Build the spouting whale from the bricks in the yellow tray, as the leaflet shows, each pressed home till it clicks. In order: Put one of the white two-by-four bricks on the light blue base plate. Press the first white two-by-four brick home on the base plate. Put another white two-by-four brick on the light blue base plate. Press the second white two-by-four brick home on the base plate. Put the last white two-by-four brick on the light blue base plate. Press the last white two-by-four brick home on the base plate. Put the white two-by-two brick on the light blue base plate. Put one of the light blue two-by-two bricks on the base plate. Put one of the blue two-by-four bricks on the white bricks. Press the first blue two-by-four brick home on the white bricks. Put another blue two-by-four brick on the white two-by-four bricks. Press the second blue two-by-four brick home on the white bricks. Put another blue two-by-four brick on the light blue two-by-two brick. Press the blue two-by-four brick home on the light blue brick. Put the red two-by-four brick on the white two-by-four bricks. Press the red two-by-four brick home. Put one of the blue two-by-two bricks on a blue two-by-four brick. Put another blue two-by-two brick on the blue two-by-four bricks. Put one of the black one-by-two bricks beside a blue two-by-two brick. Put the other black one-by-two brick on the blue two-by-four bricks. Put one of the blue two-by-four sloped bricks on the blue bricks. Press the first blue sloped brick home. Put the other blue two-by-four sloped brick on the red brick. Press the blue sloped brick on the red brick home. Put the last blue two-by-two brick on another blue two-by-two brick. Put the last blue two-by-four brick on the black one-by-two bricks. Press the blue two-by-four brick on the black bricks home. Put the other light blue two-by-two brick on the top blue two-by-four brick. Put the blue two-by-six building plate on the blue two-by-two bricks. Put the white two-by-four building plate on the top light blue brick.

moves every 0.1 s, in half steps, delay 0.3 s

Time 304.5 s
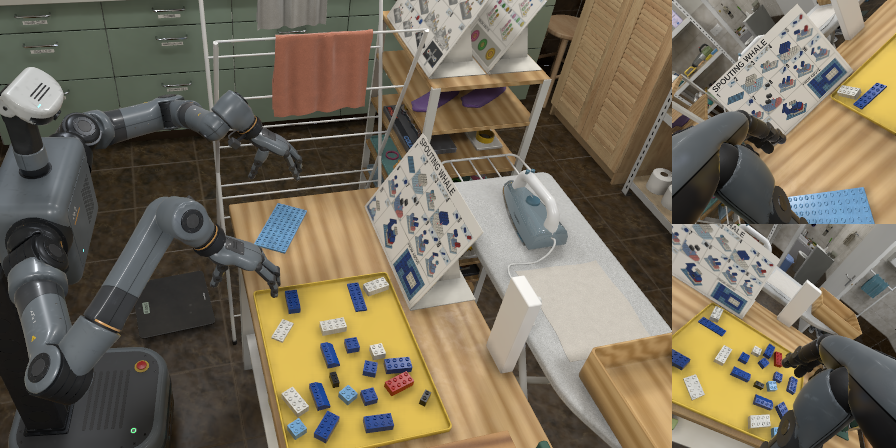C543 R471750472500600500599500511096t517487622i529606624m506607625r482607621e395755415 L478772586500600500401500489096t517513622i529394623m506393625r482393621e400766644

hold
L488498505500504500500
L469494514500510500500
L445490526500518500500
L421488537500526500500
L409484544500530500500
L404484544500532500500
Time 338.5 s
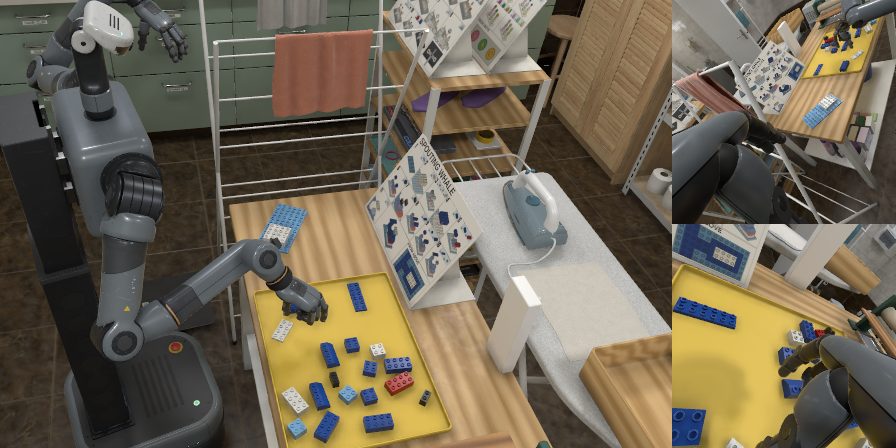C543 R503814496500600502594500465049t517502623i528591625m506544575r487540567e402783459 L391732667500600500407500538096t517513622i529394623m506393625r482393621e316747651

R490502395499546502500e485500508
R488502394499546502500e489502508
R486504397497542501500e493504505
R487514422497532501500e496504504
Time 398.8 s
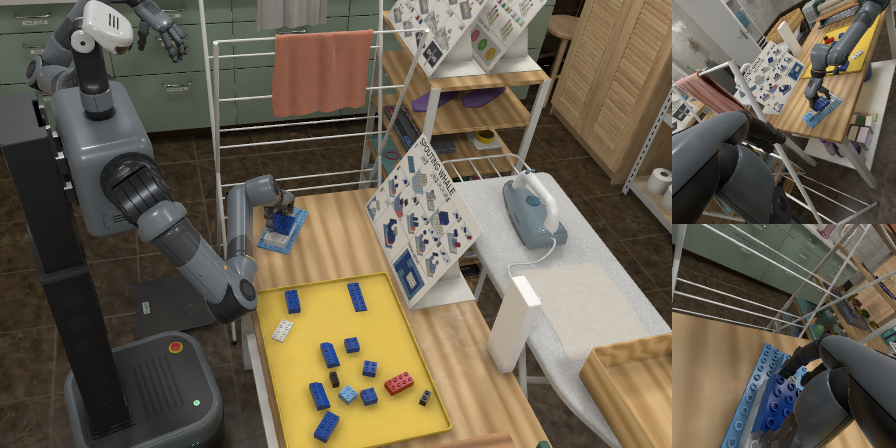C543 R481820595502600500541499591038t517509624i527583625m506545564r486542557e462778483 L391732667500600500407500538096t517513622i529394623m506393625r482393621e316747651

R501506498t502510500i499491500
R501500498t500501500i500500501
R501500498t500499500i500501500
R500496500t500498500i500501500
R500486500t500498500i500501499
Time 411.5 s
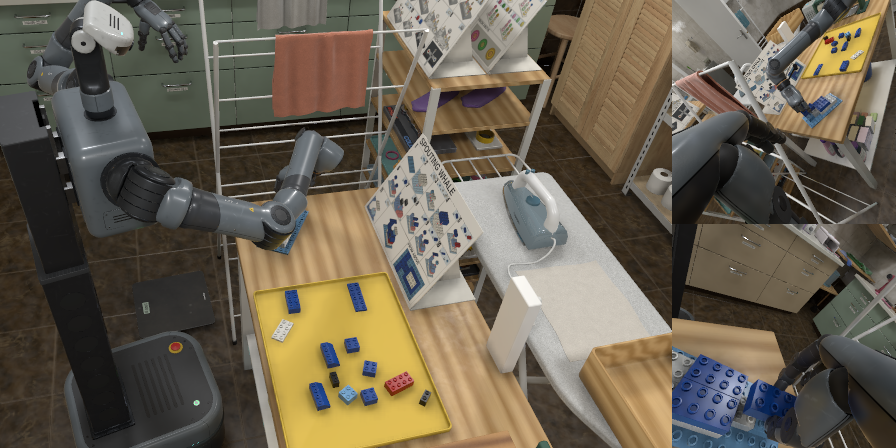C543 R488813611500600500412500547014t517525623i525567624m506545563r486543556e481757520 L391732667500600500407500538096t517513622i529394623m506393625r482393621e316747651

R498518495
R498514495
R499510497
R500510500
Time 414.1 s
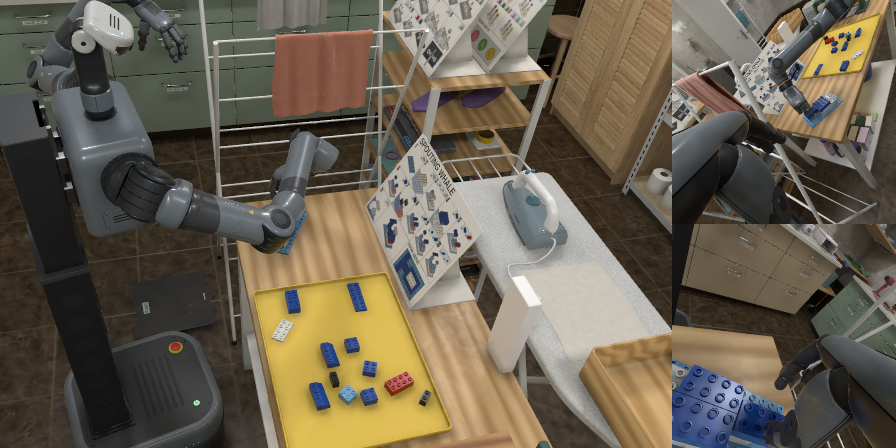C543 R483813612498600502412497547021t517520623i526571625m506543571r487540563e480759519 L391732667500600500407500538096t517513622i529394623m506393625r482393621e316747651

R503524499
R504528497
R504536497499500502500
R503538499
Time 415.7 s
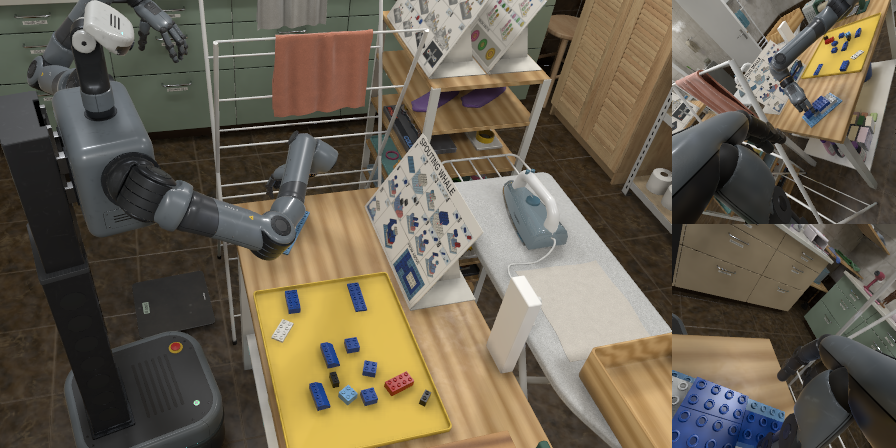C543 R488810601498600501421498561048t516502623i527589625m506544575r487540567e482759505 L391732667500600500407500538096t517513622i529394623m506393625r482393621e316747651

R551504407500542500500
R551504405498542499500
R552504403497542501500e474472413 L498500499
R552504403497540501500
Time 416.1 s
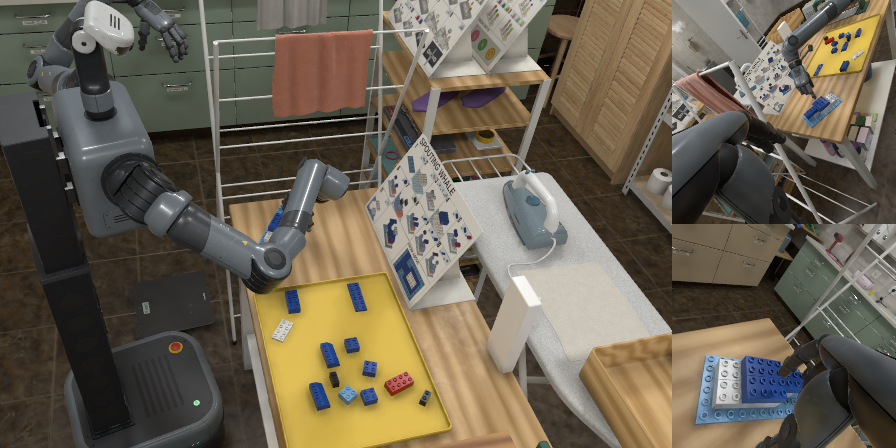C543 R500810580498600502445497584049t517502624i528590625m506544575r487540567e478758481 L392732667500600500407500538096t517513622i529394623m506393625r482393621e316747651

R555502402498540499500
R552504403500542500500
R551504405500542500500
R552504403498542499500
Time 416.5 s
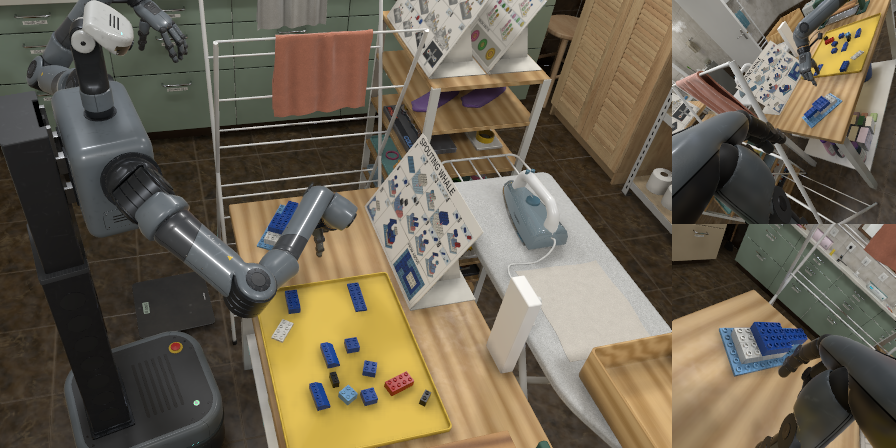C543 R512811558499600501475499597049t517502624i528590625m506544575r487540567e471752463 L392732667500600500407500538096t517513622i529394623m506393625r482393621e316747651

R552504403497542501500
R554504404497542501500
R554504404498542499500e476462468
R552504403498542499500e478460471
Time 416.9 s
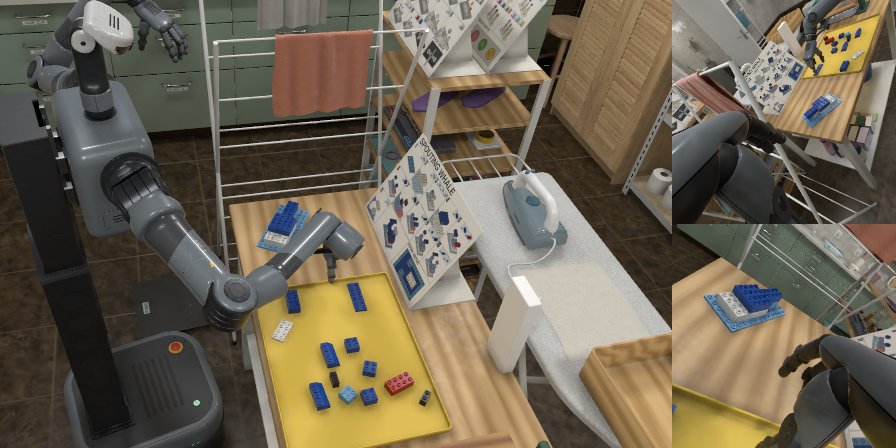C543 R522812539499600501503499600049t517502624i528590625m506544575r487540567e463745451 L391732667500600500407500538096t517513622i529394623m506393625r482393621e316747651

R553502401498542499500e480466477
R552502403498542499500e484474483
R552504403498542499500e487476487
R552504403499542497500
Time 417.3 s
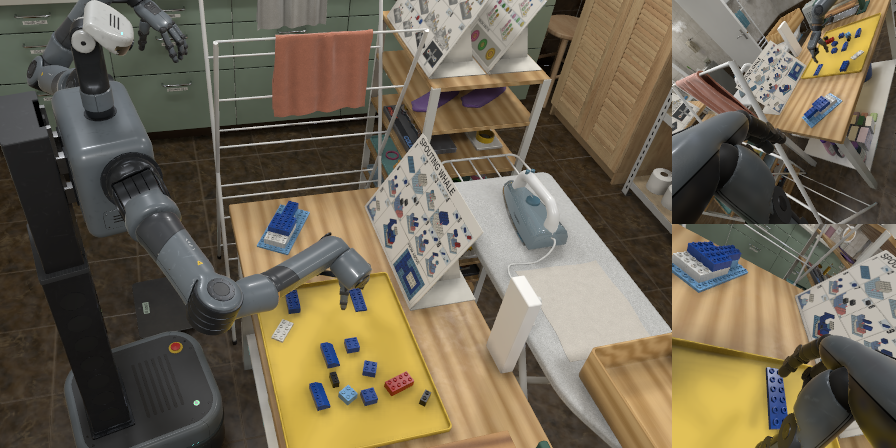C543 R533812518499600501535500594049t517502624i528590625m506544575r487540567e458737445 L391732667500600500407500538096t517513622i529394623m506393625r482393621e316747651

R552504403498542499500
R552502403498542499500
R551504405498542499500
R553506406498542499500
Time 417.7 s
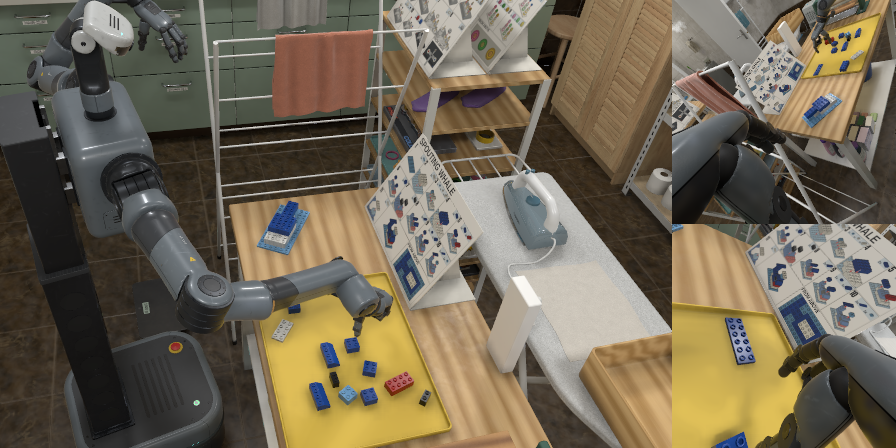C543 R547813493499600500566500575049t517502624i528590625m506544575r487540567e456733442 L391732667500600500407500538096t517513622i529394623m506393625r482393621e316747651

R550508409498540499500
R537516429499530497500
R525520454499520497500
R512514479498510499500
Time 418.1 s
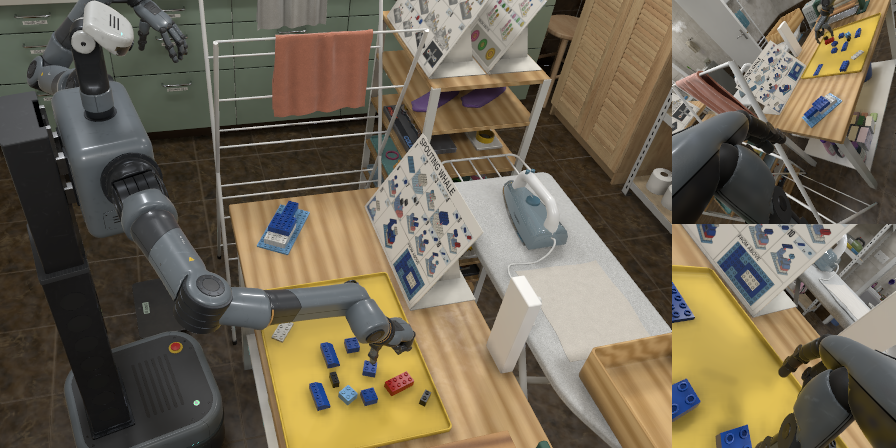C543 R558814472499600500587501550049t517502624i528590625m506544575r487540567e456735443 L391732667500600500407500538096t517513622i529394623m506393625r482393621e316747651

hold
hold
hold
R500512500
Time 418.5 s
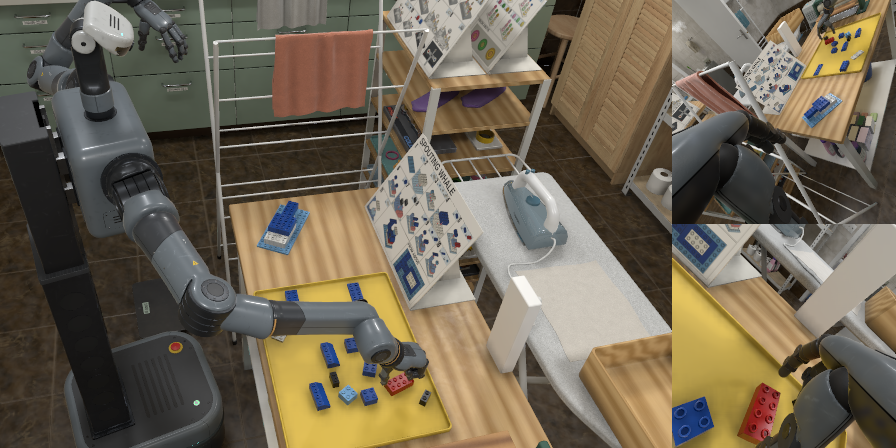C543 R562817466500600500591500542049t517502624i528590625m506544575r487540567e457738444 L392732667500600500407500538096t517513622i529394623m506393625r482393621e316747651

R499524502
R499528502
R500526500t500502500i500496500
R498524499t500504500i500494500e504510506
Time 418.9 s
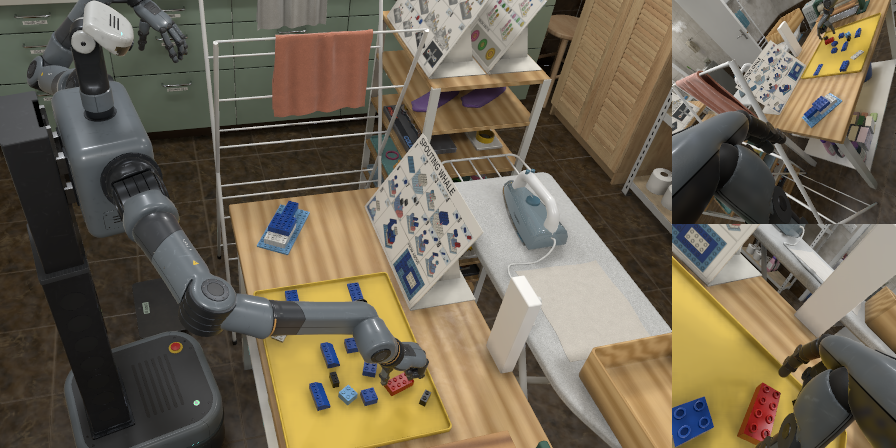C543 R561819466500600500591500542049t517502624i528590625m506544575r487540567e457739444 L391732667500600500407500538096t517513622i529394623m506393625r482393621e316747651

R498520499t500504500i500494500e506506505
R500514500t500504500i500494500
Rt500504500i500494500
Rt499500500i500499500
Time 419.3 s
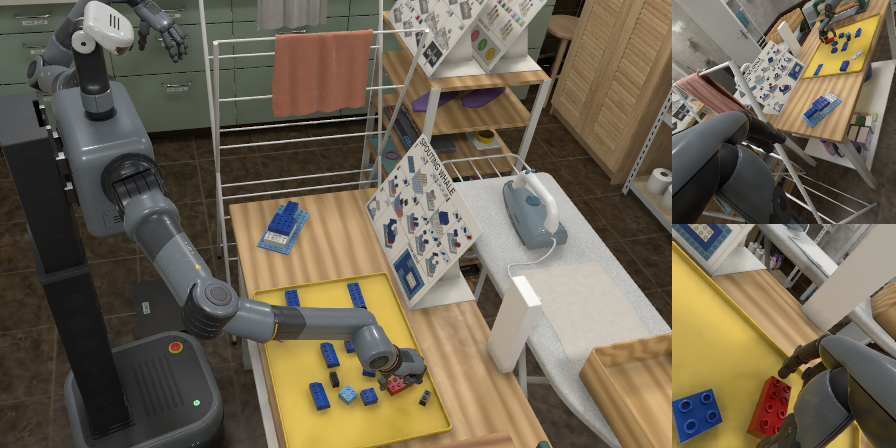C543 R561824466500600500591500542044t517504624i527586625m506544575r487540567e458742446 L391732667500600500407500538096t517513622i529394623m506393625r482393621e316747651

Rt500506500i499494500m500500499r500500499
Rt501515500i499486499m500500497r500500497
R500500500t502521499i499480497
R500496500m500500497r500500497
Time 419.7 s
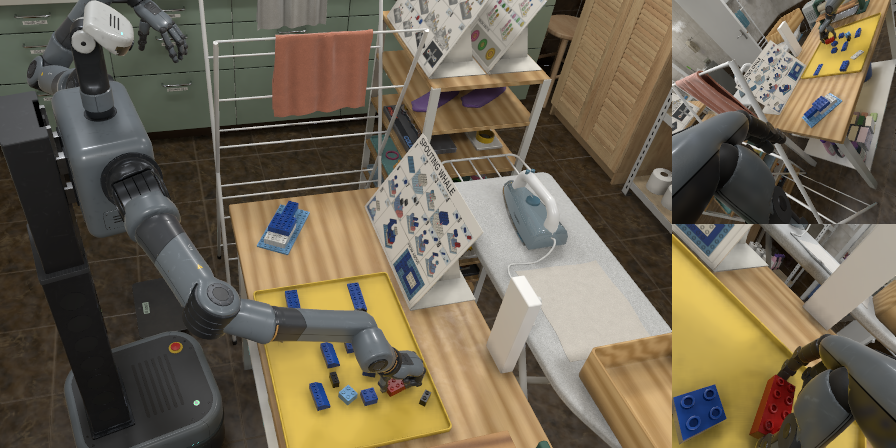C543 R561825466500600500591500542041t516505624i527583625m506544575r487540567e458742446 L391732667500600500407500538096t517513622i529394623m506393625r482393621e316747651

R500480500t502521498i498480497m500500497r500500497
R497460505500498500500t503521498m500500497r500500497
R478454531500482500500m500500497r500500497
R457460559500466500500
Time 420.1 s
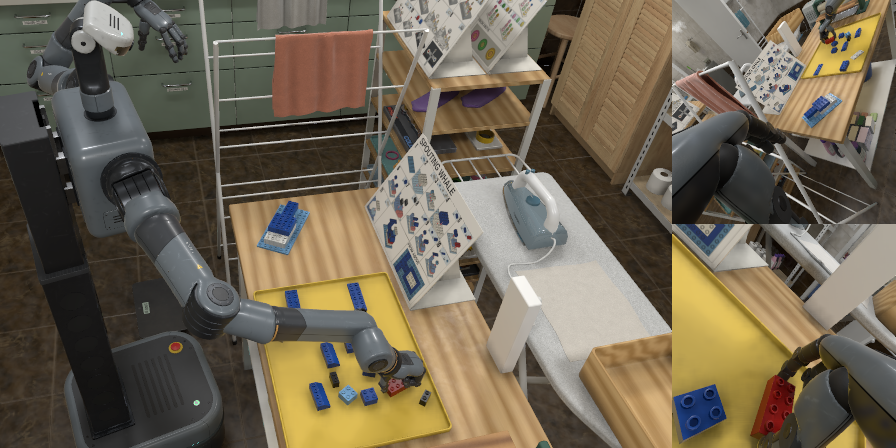C543 R561825466500600500591500542038t516507624i527581625m506544571r487540563e458741445 L392732667500600500407500538096t517513622i529394623m506393625r482393621e316747651

R447474576502458501500m500500497r500501497
R441486583502452501500
R440494586502450501500m500500497
R441496587502452501500t504520499r500501499
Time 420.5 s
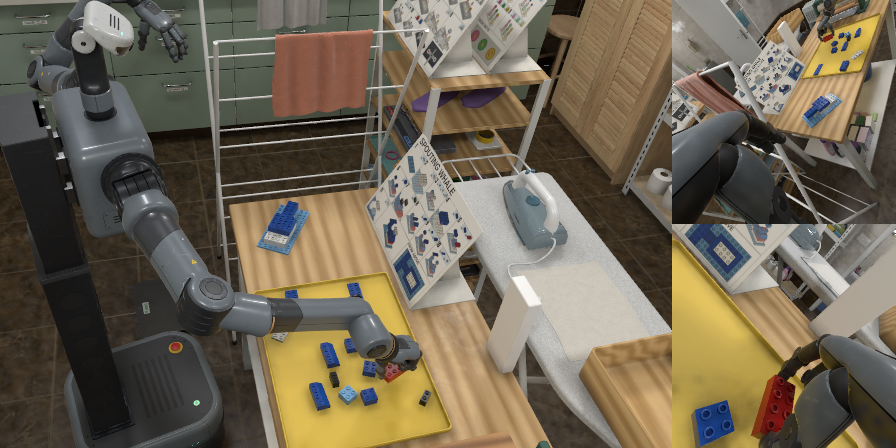C543 R555816475501600499582500557038t515508624i527581625m506544568r487540560e455734442 L391732667500600500407500538096t517513622i529394623m506393625r482393621e316747651

R440496586501452503500
R440494586499450502500m500501499r500501499e506508505
R440494589502450501500e508508506
R439494588502450501500
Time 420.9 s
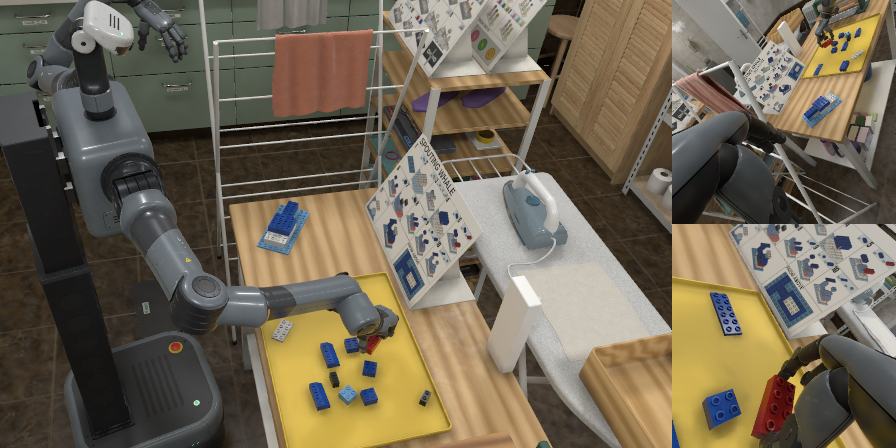C543 R542814494501600500556500583038t516508624i527581625m506544564r487542557e454733441 L392732667500600500407500538096t517513622i529394623m506393625r482393621e316747651

R440494586502450501500
R441494587502450501500
R440494586499452502500
R440494586499452502500
